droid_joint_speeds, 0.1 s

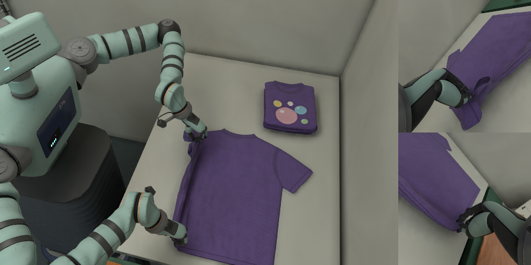R joints 76 64 -73 116 76 -84 101, 512 -176 52, -9 0 -100, 100 0 -9, 0, tips 14 40 102, 23 46 105, 3 46 104. L joints 81 63 -68 123 87 -98 110, 483 146 106, -10 0 -100, -100 -1 10, 0, tips 12 -36 102, 14 -47 104, 4 -46 103. Torso joints 221. Base. Camera 671 -514 1018, -16 60 -79, 97 25 0

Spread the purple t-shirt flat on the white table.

[0.13, -0.11, 0.01, -0.36, 0.40, -0.02, -0.31, 1.00, 0.001, 0.011, -0.006, 0.000, 0.000, 0.000, 0.000, 0.000, 0.000, 0.11, -0.15, 0.05, -0.54, 0.27, 0.05, -0.44, 1.00, 0.000, 0.000, 0.000, 0.000, 0.000, 0.000, 0.000, 0.000, 0.000, 0.000, 0.000, 0.000, 0.00]
